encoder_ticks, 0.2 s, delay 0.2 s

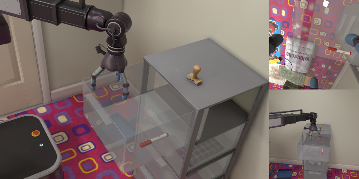R joints 52 85 85 -6 -92 -35, 401 -492 269, -9 -4 -99, 95 -30 -8, 120, tips 0 -68 147, 59 34 147, -59 34 147. Torso joints 699. Camera -43 -1296 1031, 43 64 -64, 86 -51 7
2643,85,85,1985,1005,1647,120,0,-68,147,59,34,147,-59,34,147,699

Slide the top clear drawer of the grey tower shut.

2774,56,56,2035,1027,1356,120,0,-68,147,59,34,147,-59,34,147,699
